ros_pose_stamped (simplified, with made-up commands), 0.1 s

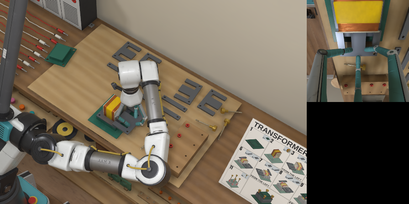R 474 -328 859, 1 -11 -99, 87 -49 7, 30, tips 0 -24 197, 24 15 198, -10 7 196. Base. Camera -334 -905 2343, 51 31 -80, 59 -80 6
pose: {position: {x: 0.4743, y: -0.3284, z: 0.8587}, orientation: {x: 0.863, y: 0.501, z: -0.024, w: 0.052}}
gripper: {position: 0.0298}
thumb: {thumb_x: 0.0000, thumb_y: -0.0238, thumb_z: 0.1973}
index: {index_x: 0.0236, index_y: 0.0150, index_z: 0.1979}
middle: {middle_x: -0.0098, middle_y: 0.0070, middle_z: 0.1959}
base: {forward: 0.0000, left: 0.0000, turn_left: 0.000}

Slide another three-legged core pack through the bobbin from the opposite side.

pose: {position: {x: 0.4740, y: -0.3227, z: 0.8583}, orientation: {x: 0.863, y: 0.501, z: -0.025, w: 0.055}}
gripper: {position: 0.0637}
thumb: {thumb_x: 0.0010, thumb_y: 0.0272, thumb_z: 0.1743}
index: {index_x: -0.0364, index_y: -0.0290, index_z: 0.1549}
middle: {middle_x: 0.0352, middle_y: -0.0180, middle_z: 0.1669}
base: {forward: -0.0001, left: -0.0001, turn_left: 0.000}
